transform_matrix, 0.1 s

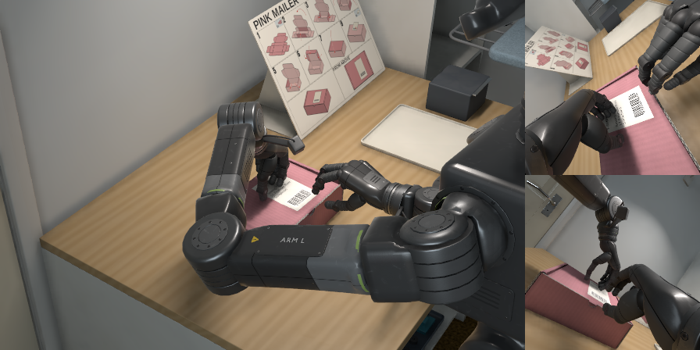R 412 -40 107, 73 6 -68, 68 5 73, 21, tips 15 29 124, 24 65 125, 6 65 126, -10 41 66, -22 39 59. L 523 -7 89, -1 6 -100, -25 97 6, 43, tips 15 -18 124, 21 -76 126, 4 -75 125, -12 -76 121, -27 -78 109. Base. Camera -302 944 1044, 54 -60 -59, -75 -67 0
right matrix: -0.077 0.680 0.729 0.412 0.997 0.048 0.060 -0.040 0.006 0.732 -0.682 0.107; gripper: 0.021; thumb: 0.015 0.029 0.124; index: 0.024 0.065 0.125; middle: 0.006 0.065 0.126; ring: -0.010 0.041 0.066; little: -0.022 0.039 0.059
left matrix: -0.969 -0.248 -0.009 0.523 -0.249 0.967 0.060 -0.007 -0.006 0.061 -0.998 0.089; gripper: 0.043; thumb: 0.015 -0.018 0.124; index: 0.021 -0.076 0.126; middle: 0.004 -0.075 0.125; ring: -0.012 -0.076 0.121; little: -0.027 -0.078 0.109
base: 0.000 0.000 0.000

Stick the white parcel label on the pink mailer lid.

right matrix: -0.079 0.679 0.729 0.411 0.997 0.051 0.061 -0.041 0.004 0.732 -0.681 0.107; thumb: 0.016 0.029 0.124; little: -0.021 0.039 0.060
left matrix: -0.968 -0.249 -0.022 0.522 -0.250 0.965 0.083 -0.005 0.001 0.086 -0.996 0.079; gripper: 0.048; index: 0.021 -0.081 0.126; middle: 0.003 -0.081 0.127
